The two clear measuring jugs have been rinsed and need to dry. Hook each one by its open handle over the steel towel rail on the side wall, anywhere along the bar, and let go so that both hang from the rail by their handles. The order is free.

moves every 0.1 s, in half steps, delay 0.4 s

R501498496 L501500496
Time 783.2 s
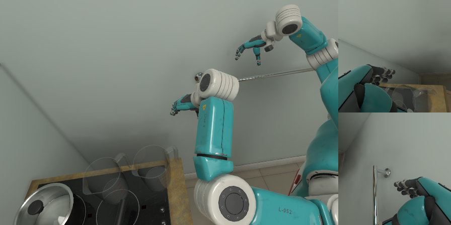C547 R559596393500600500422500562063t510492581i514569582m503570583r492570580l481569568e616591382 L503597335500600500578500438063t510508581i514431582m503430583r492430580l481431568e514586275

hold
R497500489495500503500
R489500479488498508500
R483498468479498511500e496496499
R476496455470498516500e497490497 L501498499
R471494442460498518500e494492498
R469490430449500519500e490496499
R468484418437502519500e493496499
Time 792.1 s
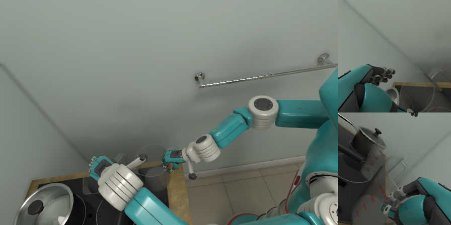C547 R483643318466592483409472531000t510524581i514533582m503533581r491532582l482552573e560611345 L450610305485595529578529445063t510508581i514431582m503430583r492430580l481431568e512601258

R506452500t501518491i499485492r501497498l500501500
R507462501t501521489i499484491m501497498
R507478501t501524487i498483490m501496498
hold
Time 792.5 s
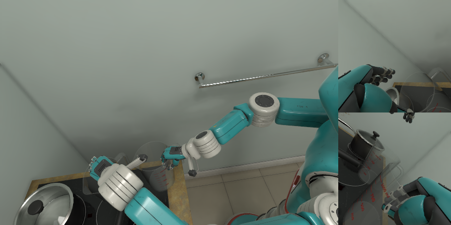C547 R483637318466592483409472531000t511524581i514533582m502532581r492529580l482553573e560609345 L450610305485595529578529445063t510508581i514431582m503430583r492430580l481431568e512601258

hold
Ri498483490m500496497
R507496501501498501500
R514480505
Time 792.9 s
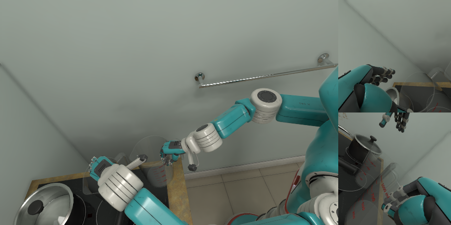C547 R483631318466592483409472531000t512524581i514533582m503531581r492529580l482553573e560605345 L450610304485595529578529445063t510508581i514431582m503430583r492430580l481431568e512601258

R525460511504494501500
R541438523506490500500 L507498501
R557426532508486499500e530452553
R573432541511482499500t500523487
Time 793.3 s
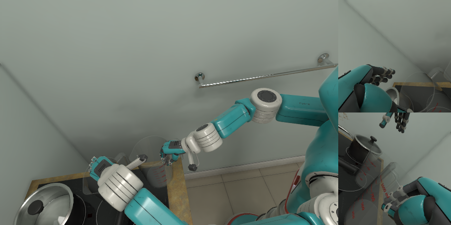C547 R484630318466592483409472530000t512524581i514533582m503531581r492529580l482553573e560605346 L450610304485595529578529445063t510508581i514431582m503430583r492430580l481431568e512601258

R584444547513480498500
R590464553514478496500
R594480557515476498500
R598488558515474498500
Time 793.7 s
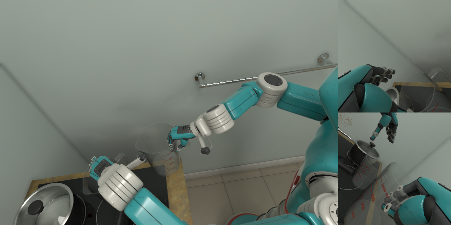C547 R492617324467593485407471521000t512525581i514533582m503531581r492529580l482553573e564598355 L450610305485595529578529445063t510508581i514431582m503430583r492430580l481431568e512601258

R598492558515474498500
R598494558515474498500
R598496558515474498500t499522488m500495497r501498499e597508538
R598494558515474498500
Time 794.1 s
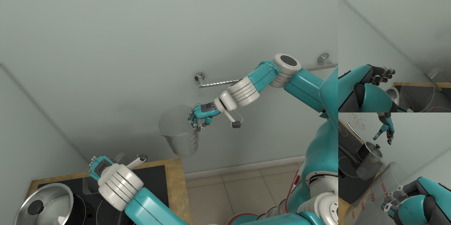C547 R511611335471595490404471503000t512525581i514533582m503531581r492529580l482553573e578593370 L450610305485595529578529445063t510508581i514431582m503430583r492430580l481431568e512601258

R596494558517474496500
R596494558517474496500
R597494559515474498500
R598494558515474498500
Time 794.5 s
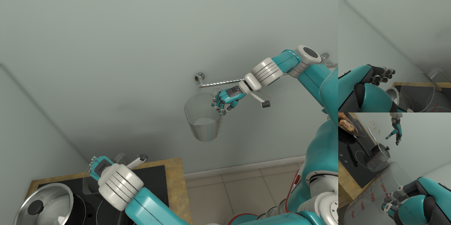C547 R532609348474596496405473481000t511525581i514533582m502531581r492529580l482553573e598594381 L450610305485595529578529445063t510508581i514431582m503430583r492430580l481431568e512601258

R598494558515474498500
R596494558515474498500
R596494558514474496500m502494496
R596492558515474498500
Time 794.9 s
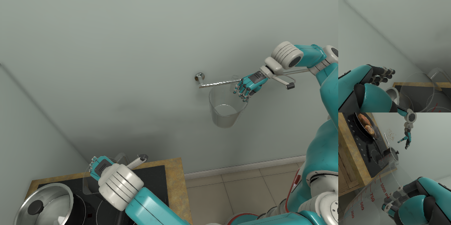C547 R552608360476597503410479461000t511525581i514533582m502531581r492530580l482553573e620598383 L450610305485595529578529445063t510508581i514431582m503430583r492430580l481431568e512601258

R596494558515476498500
R589504560514476496500
R579514559513478498500t499522488m502493495
R551526548508486499500
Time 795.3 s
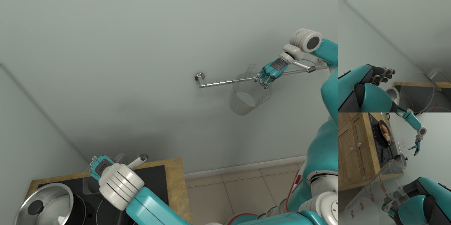C547 R572607373477597509419486443000t511525581i514532582m502531581r492530581l482553573e637601378 L451610305485595529578529445063t510508581i514431582m503430583r492430580l481431568e512601258

R520532534
R504522517
hold
hold
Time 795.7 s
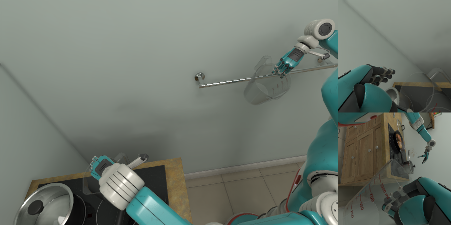C547 R589609385476596515430493429000t510524581i514532582m502531581r492531581l482553573e646603372 L451610305485595529578529445063t510508581i514431582m503430583r492430580l481431568e512601258

R503498497
R503500500
R502512510504502501500t499522489r501495497
R500528521506502502500
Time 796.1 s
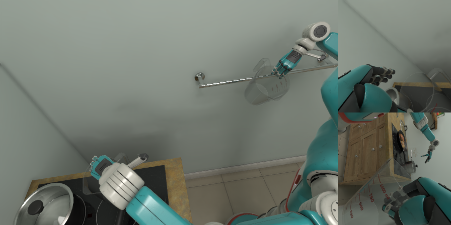C547 R590613389476596515430494428000t510524581i514532582m502532581r492531581l482553573e647603371 L450610305485595529578529445063t510508581i514431582m503430583r492430580l481431568e512601258

R499546528506502502500
R499560531509502502500
R498568533511502502500
R498570533510500501500
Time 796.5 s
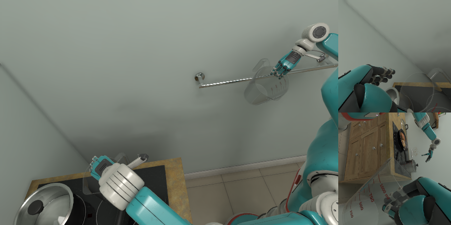C547 R590615390476596517430495429000t510524581i514532582m502532581r492531581l482553573e648603371 L451610305485595529578529445063t510508581i514431582m503430583r492430580l481431568e512601258

R498568533509500502500
R496562531509500502500t501523489
R497550521507500501500
R498534514504500501500
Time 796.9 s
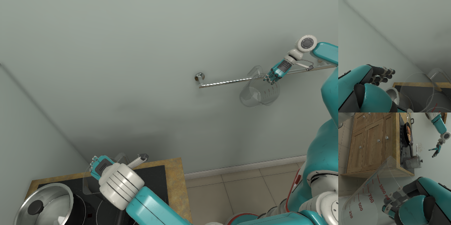C547 R589628398475594523429498429000t509524581i514531582m502532581r492532581l482553573e648604371 L451610305485595529578529445063t510508581i514431582m503430583r492430580l481431568e512601258

R500516506
hold
hold
hold
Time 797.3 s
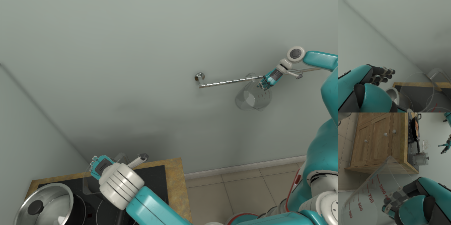C547 R588642405474593528429502429000t509524582i514531582m502532581r492532581l482553573e646605373 L451610305485595529578529445063t510508581i514431582m503430583r492430580l481431568e512601258

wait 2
R498498496t502523488i498485491m501492494
R497498495
hold
R500498497
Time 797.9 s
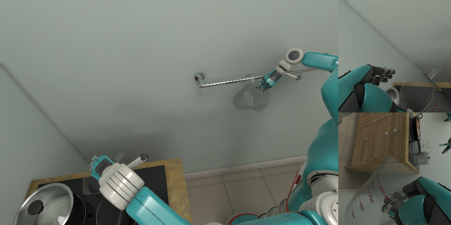C547 R588642405474592528429502429000t509524582i514531582m502532581r492532581l482553573e645605373 L451610305485595529578529445063t510508581i514431582m503430583r492430580l481431568e512601258

hold
Rt502522489i498486492m500493495 Lt500499500i500501500m500501500r500501500l500501500
Rt501511496i499493497m500497498r500498499 L497510497t500488501i500512501m500512500r500512500l500509504
Rt500499500i500501500m500501500r500501500 L489526498500498500500t500487501i500513501
Rt500497500i500502500m500502500r500502500l500501500 L480546498t500487500i500512500m500512500r500512500l500508503
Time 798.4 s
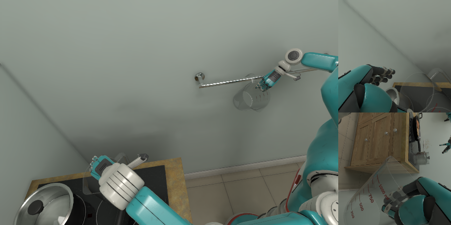C547 R588642404474592528429502429000t510524582i514531582m503531581r493531581l482553573e645605373 L451610305485595529578529445063t510508581i514431582m503430583r492430580l481431568e512601258

Rt499496500i500505500m500504500r500504500l500505500 L470564500500498500500t500496500i500501500m500501500r500505500
R501500499t499489500i501515500m500512501r500517500l500510498 L470566500t501482497i500508499m500505499r500504500l500505501
R501500499t500483500i500520500m500519501r500521499l500512496 L477554501500498500500t500491499i500504499m500503499
R502492491t500489500i500516500m500516501r500517499 L489532498t501478495i500512498m500507499r500502500
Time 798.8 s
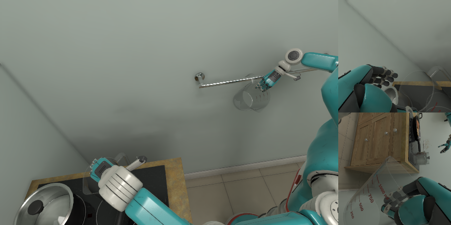C547 R588642404474592528429502429001t510522582i514533582m503533581r492533581l482554573e645605373 L448615305485595528579529445043t510496582i514443583m503442583r492441580l481440571e511603260

R503478481m500510501l500506497 Lt499508501i500498500m500501501
R507460468l500501499 Lm500500501
R507446458l500498501 L505498497
R503432457l500495502
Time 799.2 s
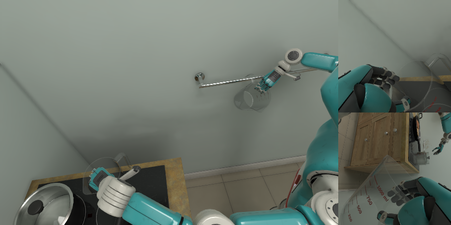C547 R587642404474592528429501429028t510510582i514548583m503547582r492549581l482564570e645605373 L442626306485595528579529446026t510484581i514449582m503446582r492445580l481444572e510606265

R498422463l500493503
R494416476l500492503
R490418491l500493502
R490430499
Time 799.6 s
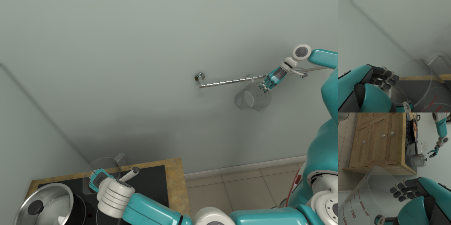C547 R588631397474592528429502429036t510508582i514553582m503553583r492554580l482565569e649604370 L442627305485595528579529446035t509491582i514446583m503446583r492446580l481445572e510606267

R493446502
R496468502
R499486499
hold
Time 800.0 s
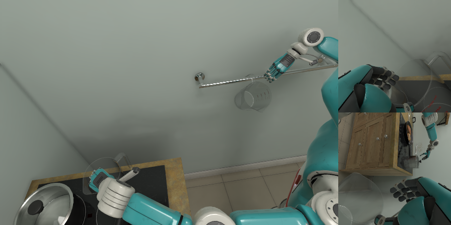C547 R587616394474592528429502429036t510508582i514553582m503553583r492554580l482557572e647603371 L442627305485595528579529446036t509492582i514446583m503446583r492446580l481445572e510606267

hold
L504500498
hold
hold
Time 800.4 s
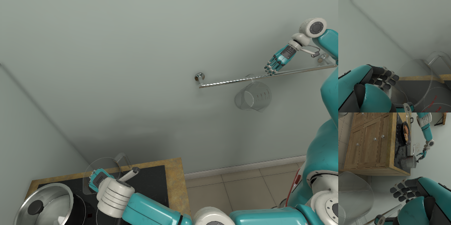C547 R586610395474592528429501429036t510508582i514553582m503553583r492554580l482556572e643602374 L442627305485595528579529446036t509492582i514446583m503446583r492446580l481445572e510606267

R501502499
hold
hold
L505500497t501498500i500501500m500501500r500501500
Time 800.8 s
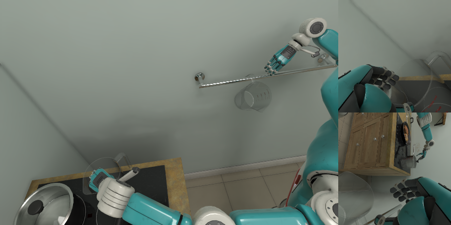C547 R586610395474592528429501429036t510508582i514553582m503553583r492554580l482556572e643602374 L442627305485595528579529446036t509492582i514446583m503446583r492446580l481445572e510606267

L505514497t501494500i500505500m500505500r500505500l500504500
L507528498
L506538500t500495500i500505500m500505500r500505500
L504542498t500495500i500505500m500505500r500505500l501504500
L505542497t500496500i500504500m500505500r500505500l501504500
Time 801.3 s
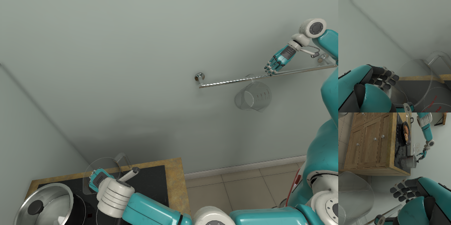C547 R586610395474592528429501429036t510508582i514553582m503553583r492554580l482556572e643602374 L442627305485595528579529446036t509492582i514446583m503446583r492446580l481445572e510606267

L505540497t500495500i500504500m500505500r500505500l500504500
L504534498t500495500i500504500m500505500r500505500l500504500
L506528500t500495500i500504500m500505500r500505500l500504500
L505516497t500495500i500504500m500506500r500505500l500499500
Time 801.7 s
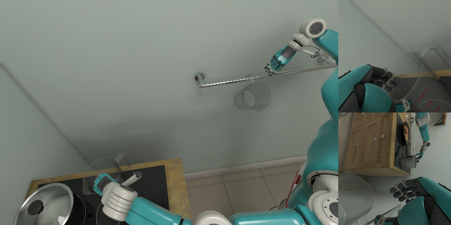C547 R586610395474592528429501429036t510508582i514553582m503553583r492554580l482556572e643602374 L442635305485595528579529446023t510486582i514452583m503452583r492452580l481449572e511610266

L505506497t500500499i500505500m500506500r500506500
Lt500501500i500505500m500506500r500506500
Li500505500m500506500r500506500
Li500505500r500505500
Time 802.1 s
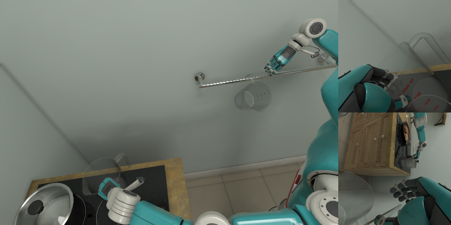C547 R586610395474592528429501429036t510508582i514553582m503553583r492554580l482556572e643602374 L442642306485595528579529446012t510480582i514457583m503459583r492458580l482454572e511614267

Li500505500r500501499
Lt500492498i500503499m500502499r500502499
Lt501484495i499506497m500504498r500503499
Lt501482493i499507496m500505497r500502499
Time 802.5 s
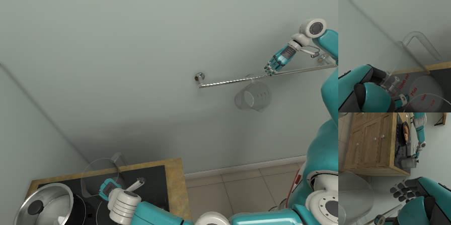C547 R586610395474592528429501429036t510508582i514553582m503553583r492554580l482556572e643602374 L442643305485595528579529446006t510480582i514463583m503466583r492464581l482452572e511614267

Lt502481492i499507496m501506496r501503498
L504486498t503479490i500508495m501507496r501504498l500501500
L504472498t502480491i500508495m501506497r501502499
L505456497i501509495
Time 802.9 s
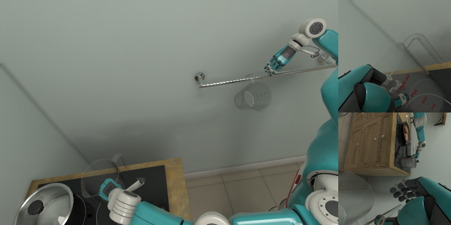C547 R586610395474592528429501429036t510508582i514553582m503553583r492554580l482556572e643602374 L442643305485595528579529446000t510478582i514468583m502468583r491466581l482452572e511614267

L505446497
L505452497t500478489i500511494m499506496l500501500
L506464500t500476487i498512493m499508495r500501499
L506480500t501474485i498513492m500509494r500503499l500502500
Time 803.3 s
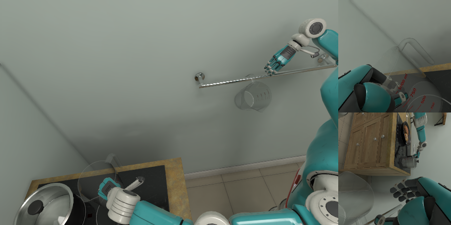C547 R585610395474592528429501429036t510508582i514553582m503553583r492554580l482556572e643602374 L442641305485595528579529446000t511477582i512468582m504470582r492470579l482452572e511613267

L504490498t501475486i499515492r500501500
Lt500476486i499516491m501509494l500502500
Li499515491r500502499l500502500
hold
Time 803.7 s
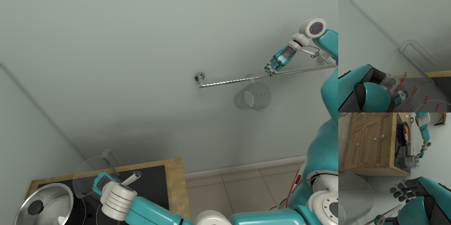C547 R586610395474592528429501429036t510508582i514553582m503553583r492554580l482556572e643602374 L442632305485595528579529446000t512475581i513467582m503469583r492469579l482453572e510609266

Lt499476486m501510493l500502499
L505500497
hold
hold
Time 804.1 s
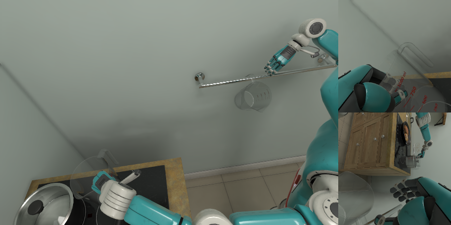C547 R586610395474592528429501429036t510508582i514553582m503553583r492554580l482556572e643602374 L442631305485595528579529446000t512475581i513467582m502469582r492469579l482455572e510608266

hold
L506478500t498477487l500501500
L512456505501500501500
L532440518504498504500
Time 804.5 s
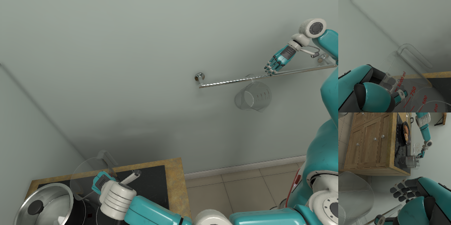C547 R586610395474592528429501429036t510508582i514553582m503553583r492554580l482556572e643602374 L442631305485595528579529446000t512475581i513466582m503470582r492470579l482457571e510609266

L554436529507498504500e507484453
L575444539510498504500t497477487e508482451
L588460546513500503500e509492463
L594476554514500505500
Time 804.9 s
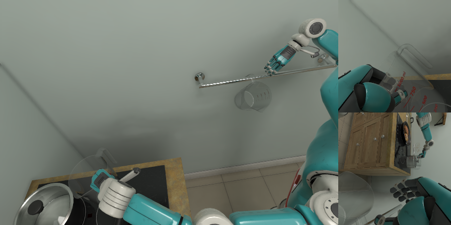C547 R585610395474592528429501429036t510508582i514553582m503553583r492554580l482556572e643602374 L442627306485595528579529446000t512475581i513466582m503470582r492470579l481458571e510607266

L596486558516498506500
L596492558517498505500
L596496558517500505500t496477487
L596496558516500503500
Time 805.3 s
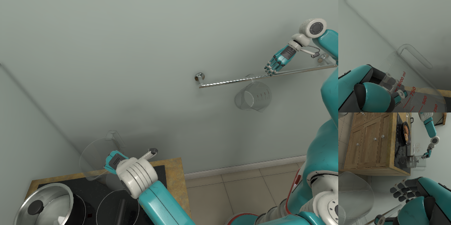C547 R586610395474592528429501429036t510508582i514553582m503553583r492554580l482556572e643602374 L459615315481592535579536450000t511475581i513466582m503470582r492470579l481458571e513604254

L596496558516498503500
L594496557516498503500t496477487i499515492m501511492e489508546
L594496557516498506500e489504560
L593496555516498506500
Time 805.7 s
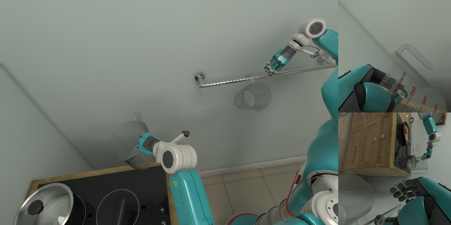C547 R586610395474592528429501429036t510508582i514553582m503553583r492554580l482556572e643602374 L476614327477587544578543455000t511475581i513466582m503470582r492470579l481458571e513606253

L593496555514498505500
L593498555514498505500
L593498555516500506500e514508598
L594496554517500505500e523504598
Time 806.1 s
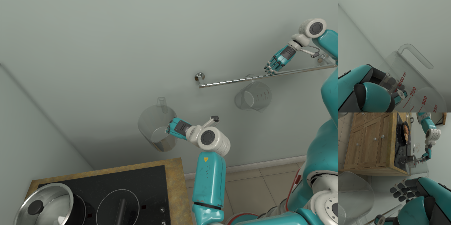C547 R586610395474592528429501429036t510508582i514553582m503553583r492554580l482556572e643603374 L496613340474581553577550461000t511475581i514466582m503470582r492470579l481458571e511607262

R501498496 L592496553516498503500e534502600
L594496554514498505500e546504599
L593498555514498505500t495476486m501512491e557502596
L584506556514500505500
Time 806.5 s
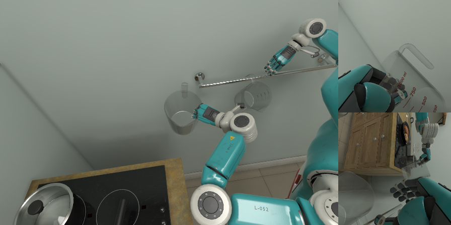C547 R586611395474592528429501429036t510508582i514553582m503553583r492554580l482556572e643602374 L515613353470574561575557468000t511475581i514467582m503470582r492470579l481458571e512610281

L573516554512500505500
L544526541507500504500
L517532526504500501500
L503522511
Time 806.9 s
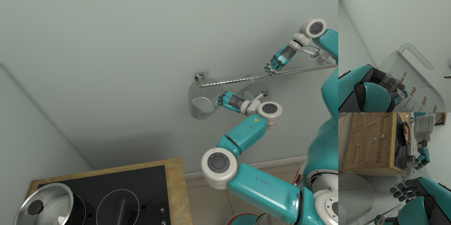C547 R586610395474592528429501429036t510508582i514553582m503553583r492554580l482556572e643603374 L535612366467566568574562476000t511475581i514466582m503470582r492470579l481458571e521610303

L499506501
hold
hold
hold
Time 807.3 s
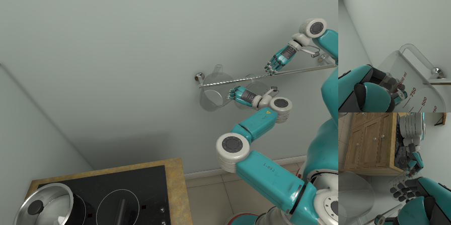C547 R586610395474592528429501429036t510508582i514553582m503553583r492554580l482556572e643603375 L545617376466561572573565479000t510475581i514467582m503470582r492470579l481458571e530613312

hold
L500498494
L497496495
L497496495
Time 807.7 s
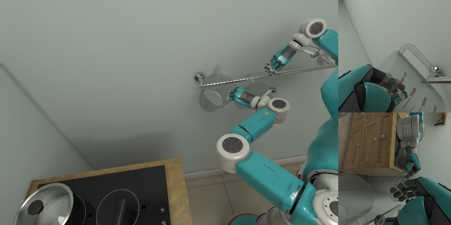C547 R586610395474592528429501429036t510508582i514553582m503553583r492554580l482556572e643603374 L545618376466561572573565479000t510475581i514467582m503470582r492470579l481458571e531614312

hold
hold
L498512506503500500500
L495528517504500498500e510514504
L496546526507498498500e517520507
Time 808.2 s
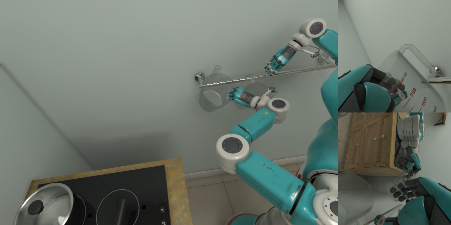C547 R586610395474592528429501429036t510508582i514553582m503553583r492554580l482556572e643603375 L544618376466561572573565479000t510475581i514467582m503470582r492470579l481458571e530614312

L499560528510496498500e527540508
L499566528510496498500e536556508
L500566530510496498500e543558506
L499564528510496498500e549548508
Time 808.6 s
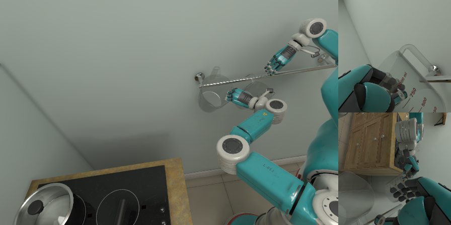C547 R586610395474592528429501429036t510508582i514553582m503553583r492554580l482556572e643602374 L543622379467560573574565481000t510475581i514467582m503470582r492470579l481458571e532617313

L499558526508496499500e551538508
L500546518506498500500e544526507
L501532511504498498500e533514508
L500516503
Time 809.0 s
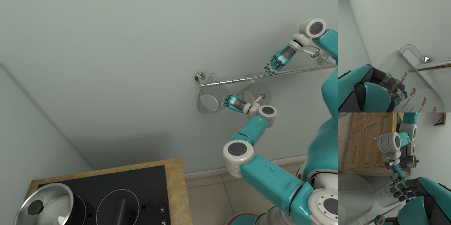C547 R586610395474592528429501429036t510508582i514553582m503553583r492554580l482556572e643602374 L543635386465556575575564487000t510475581i514467582m503470582r492470579l481458571e538626314

hold
hold
hold
hold
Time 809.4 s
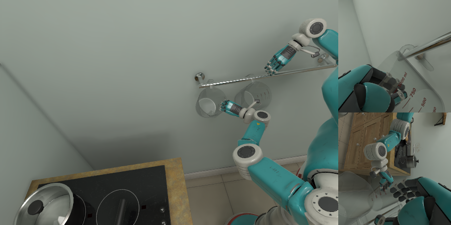C547 R586611395474592528429501429036t510508582i514553582m503553583r492554580l482556572e643603374 L543646391464553577576564492000t510475581i514467582m503470582r492470579l481458571e547632315

Lt498482491i499511494m501509494
Lt498493497i500504498m500503498
Lt500501500i500499500m500499500r500499500l500499500
Lt499503500i501496500m500497500r500496500l500496500
Lt499505500i500495500m500495500r499495500l500494500
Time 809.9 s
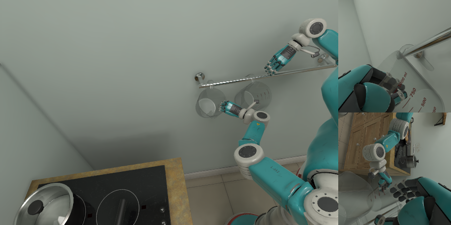C547 R586610395474592528429501429036t510508582i514553582m503553583r492554580l482556572e643603374 L543646391464553577577564492000t510475581i514467582m503470582r492470579l481458571e547632315

Lt498517500i500484500m501482500r499480502l500486501
Lt498520500i500478500m500480501l500487501
Lt499513500i500485500l501495500
L500498497t500502500i500494500m500492500r501491500l501500499
